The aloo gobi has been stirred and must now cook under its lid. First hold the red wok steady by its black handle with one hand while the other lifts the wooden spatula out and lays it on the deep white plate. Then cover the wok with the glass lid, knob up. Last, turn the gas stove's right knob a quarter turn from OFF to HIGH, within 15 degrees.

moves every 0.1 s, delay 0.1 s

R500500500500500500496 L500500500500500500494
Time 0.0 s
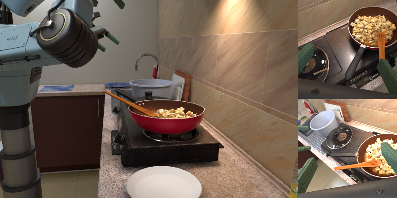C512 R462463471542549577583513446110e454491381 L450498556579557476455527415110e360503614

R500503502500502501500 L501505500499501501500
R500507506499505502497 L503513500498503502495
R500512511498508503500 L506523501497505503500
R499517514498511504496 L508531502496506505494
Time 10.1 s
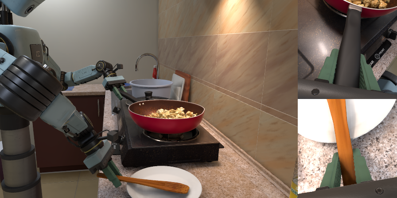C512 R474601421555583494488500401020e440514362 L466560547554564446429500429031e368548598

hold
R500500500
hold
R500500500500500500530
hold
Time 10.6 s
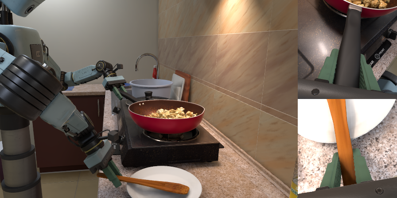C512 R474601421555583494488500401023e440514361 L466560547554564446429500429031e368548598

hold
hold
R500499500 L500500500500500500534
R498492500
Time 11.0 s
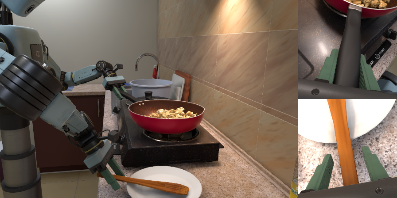C512 R474601421555583494488500401050e440514361 L466560547554564446429500429031e368548598

R496483500
R496473500
R497465502e496482493
R500461512500499498500e504481501
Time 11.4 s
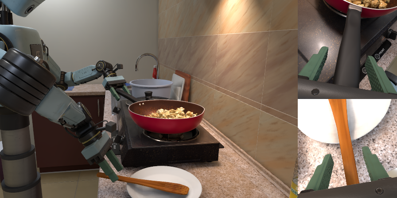C512 R472589421555583494488501401050e438509358 L466560547555564446429500429065e368548598

R502463524499497495500 L500500501
R500473537499496492500 L497494504
R497484545500495491500 L493485508
R491493548500495490500e531514546 L488476513
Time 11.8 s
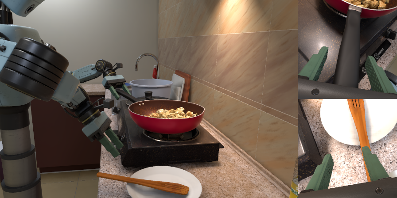C512 R472578433562578496493501400050e443506364 L465558548554564446429500429065e367547598

R487498547500495489500e529517552 L484469517500500500505
R482502546500494488500e525520556 L484466523500497500500
R479503545501494488500e524508570 L488466528500494501505
R479505545500494488500e522498580 L498478529500489501500
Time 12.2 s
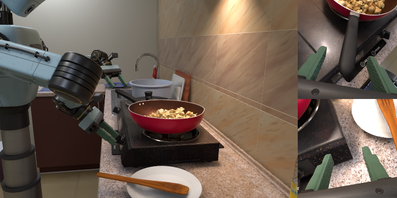C512 R465577453574567502502502400050e456513386 L459545557556564448432500427075e362539604

R481508545500494488500e512500584 L508493530500484501505
R482513543500494489500e501507578 L513501529500482502500
R484514541500495490500e493511569 L514501528500482502505
R488514535500496492500e489512554 L514502528501482502500
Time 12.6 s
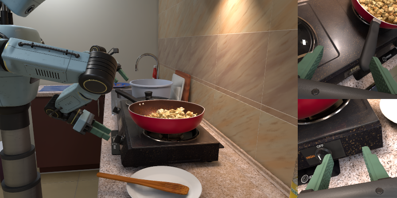C512 R457582475585551510512501401050e460516428 L463541571566566464453498412085e359534607

R492512529500496493500e489510539 L514503529501482501500
R495509521500497495500e491507527 L515503527501482501500
R497507514e494505516 L515506526500482502500
R499504507500499499500 L516507525500482502500
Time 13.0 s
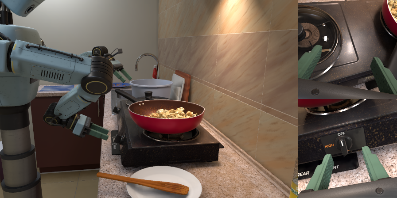C512 R454586484589544514515500401050e456519440 L468543582571567481475498403085e360533607

L517509523501482501500
L518511522501482501500
L519513521501482502500
L519514520501482502500
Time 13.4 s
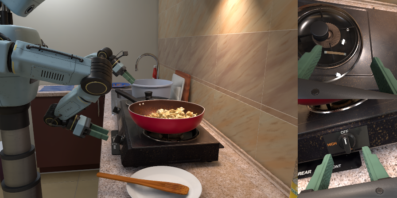C512 R454586485589543514516500401050e455520442 L476547592572569501503498400085e366535606

L519515519500482502500
L518515519500483501500
L517514518501484501500
L515512515501485501500
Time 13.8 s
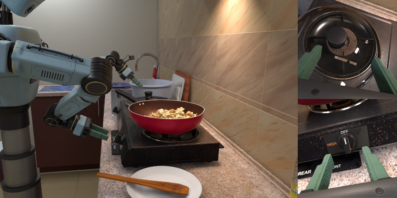C512 R454586485589544514516500401050e455519441 L484553601568571519529499404085e376541602

L512509512501488501500
L508507509500492501500
L505505506500494501500
hold
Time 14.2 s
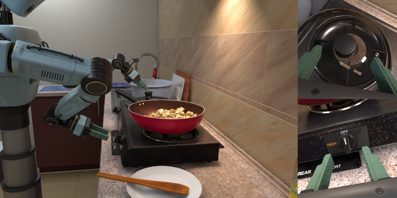C512 R454586485589544514516500401050e455519441 L489557606563572530544499410085e384544598

L501500500
L500500500
hold
L500501500
L504504502
L508510504
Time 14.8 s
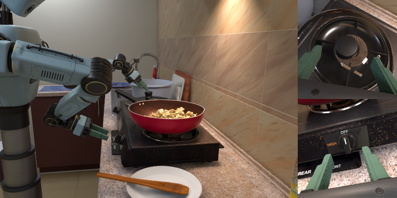C512 R454586485589544514516500401050e455519441 L489558606562572531545500411085e385544597

L513515507
L517519509
L516518509
L513515507
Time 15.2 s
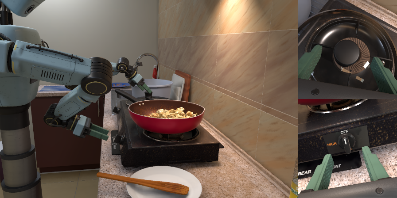C512 R454586485589544514516500401050e455519441 L495564609562572531545500411085e389545595

L509510505
L505506503
L502503501
hold
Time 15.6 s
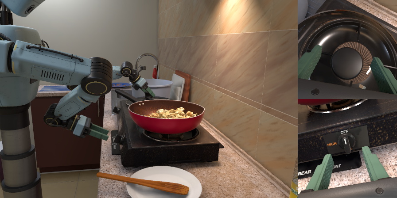C512 R454586485589544514516500401050e455519441 L499568612562572531545500411085e392546593

hold
L500500500500500500460
L500500500500500500460
L500500500500500500460
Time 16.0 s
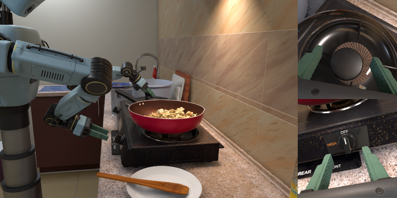C512 R454586485589544514516500401050e455519441 L499569612562572531545500411068e392546593

L500500500500500500460
L500500500500500500460
L500500500500500500490
L500500500500500500490
L500500500500500500490
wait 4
L500490499
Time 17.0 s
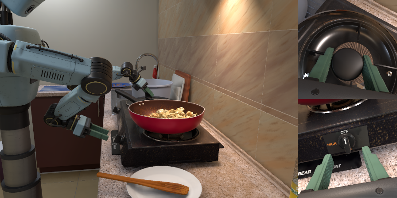C512 R454586485589544514516500401050e455519441 L499569612562572531545500411048e392546593

L500479499
L501464498
L501454496
L502449491
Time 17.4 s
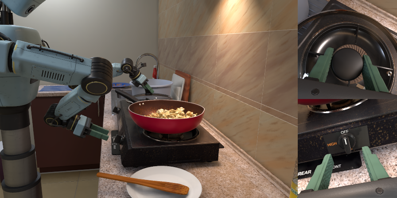C512 R454587485589544514516500401050e455519441 L499561611562572531545500411048e393544594

L503449484500501499500
L505454473500503499500
L506460463500504499500e522492491
L507471455500504499500
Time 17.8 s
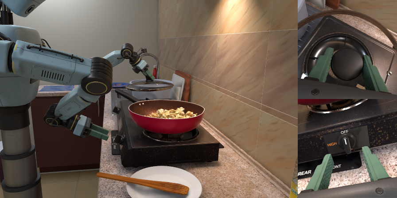C512 R454586485589544514516500401050e455519441 L500541604562572530544500410048e400537594

L509481449500505499500e520495488
L509491447500505500500e517494490
L508495447500505500500e516492491
L508498446500506499500e516492491
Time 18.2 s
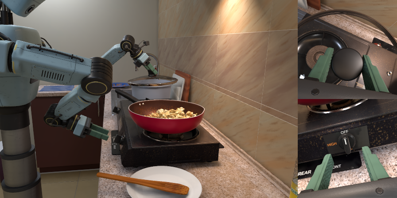C512 R454586485589544514516500401050e455519441 L504533583564572526538500407048e409535589

L508498445500506499500e517490490
L508499445500505500500e520490486
L508497446500506500500e521488484
L508498446500506500500e521490481
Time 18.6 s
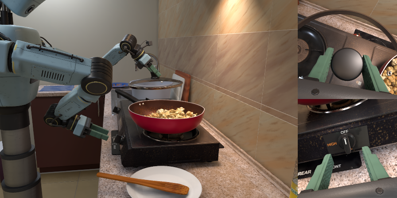C512 R454586485589544514516500401050e455520441 L508533560566572521530500405048e417531584

L508497446500505500500e521487481
L508498446500505500500e521489477
L508497446500506499500e520488476
L507498446500506500500e519487474
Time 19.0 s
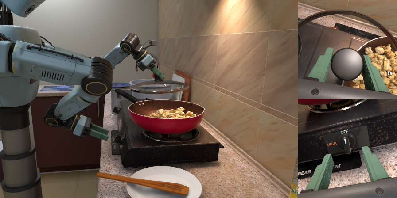C512 R454586485589544514516500401050e455520441 L512533533568572515522500402048e429524572

L507498447500505500500e518490470
L507500448499505500500e516494468
L507503450499505499500e514490472
L505507459500503499500e511490476
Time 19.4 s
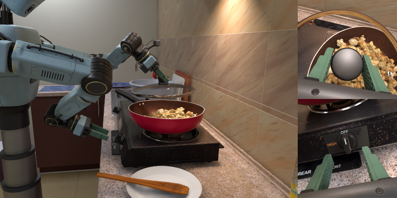C512 R454587485589544514516500401050e455520441 L516533510569572510514500401048e436520559

L503510469500502500500
L502510480
L501508488
L500503495
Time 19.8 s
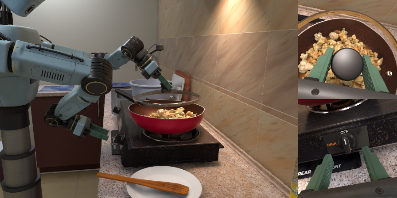C512 R454586485589544514516500401050e455519441 L518538499569572508512500401048e438520552

hold
hold
L499498500
L499499500
L499504501
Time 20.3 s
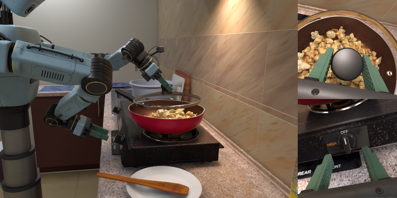C512 R454587485589544514516500401050e455519441 L518539497569572508512500401048e438520551

L500509502
L500515503
L500519502e497505505
L499521501e498501506
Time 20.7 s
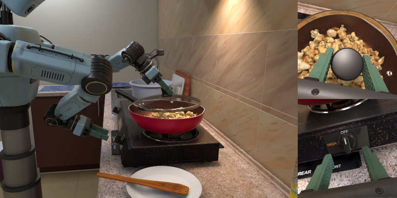C512 R454587485589544514516500401050e455519441 L518544498569572508512500401048e437523553

L499519501e498503504
L499515500e498505502
L499510500
L499504500
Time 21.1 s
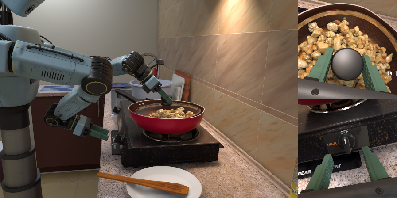C512 R454587485589544514516500401050e455520441 L518552499569572508512500401048e437524554

hold
hold
hold
L499499499
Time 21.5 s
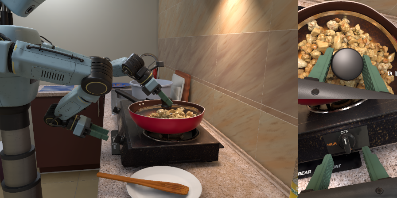C512 R454586485589544514516500401050e455520441 L518553499569572508512500401048e437525554

L499501499
L499503500
L499505500
L499505500
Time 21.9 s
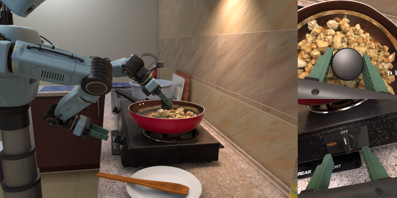C512 R454586485589544514516500401050e455520441 L518554499569572508512500401048e436525553

L499505500
L500506500
L500506500
L499498500500500500500
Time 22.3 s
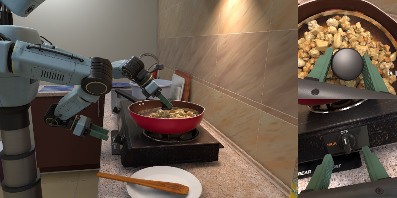C512 R454586485589544514516500401050e455520441 L518556499569572507512499401048e436526554

hold
hold
hold
hold
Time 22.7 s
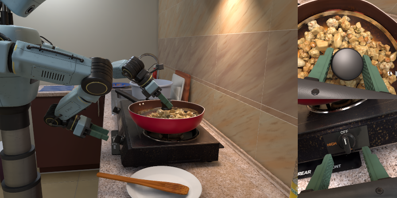C512 R454587485589544514516500401050e455520441 L518556499569572507512499401048e436526554

hold
R508503501500500500494 L500500500501500500520
R516506503500500500487e502494499
R521508504e502493499 L500500500501500500500
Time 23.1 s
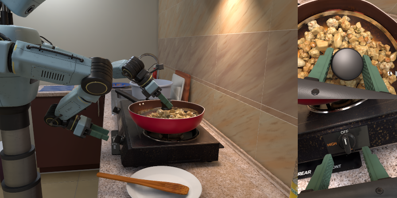C512 R456587485589544514516500401042e456518441 L518556499569572508512499401057e436526553

R521508504e502493499
R516506503
R509504502500500500463 L498499499
R504502501 L494493499
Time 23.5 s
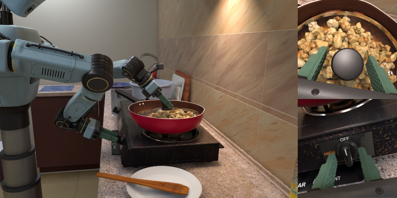C512 R463590487589543514516500401037e456517441 L518556499569572508512500401068e436526553

L489485499
L483476499
L477469498
L472464498
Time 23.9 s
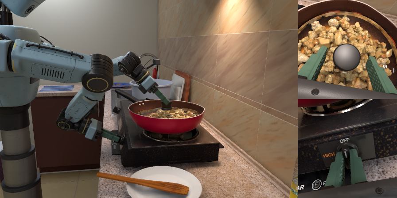C512 R465591487589543514516500401011e456517440 L514550498569572508512500401068e436524555

L469462497e504475509
L468463497e505464510
L468465497e504458510
L472470497e502464508
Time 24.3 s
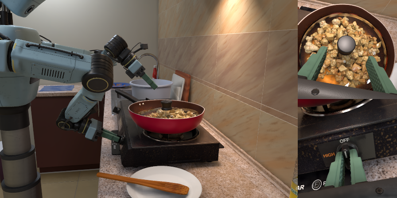C512 R465591487589543514516500401011e456517440 L499532496570571508512500401068e438510561

L477476498e501475504
L484484499e501483500
L490489499e500486501
L495495500
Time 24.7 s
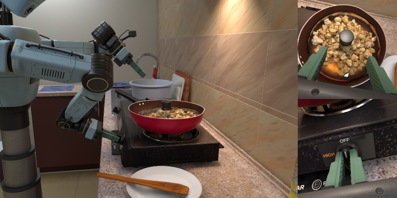C512 R465591487589543514516500401011e457517440 L490523495569572508512500401068e438502562

L498498500
hold
hold
R500500500489495499500
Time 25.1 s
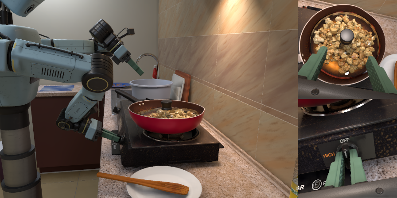C512 R465591487589543514516500401011e456517441 L489522495569572508512500401068e438500562

R500500501476488497500
R500500501465483495500
R500500500457479494500e494482522
R500500500453477493500e496489513
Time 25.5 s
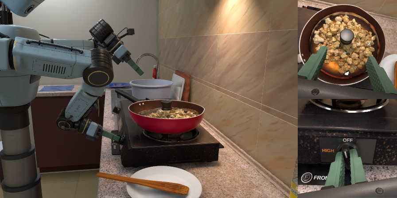C512 R465591487589543514530469410011e455512446 L489522495569572508512500401068e438500562

R500500500453477493500e499495504
R500500500454478493500e500500500
R500500500457480494500e501501498
R500500500465484495500e501503497
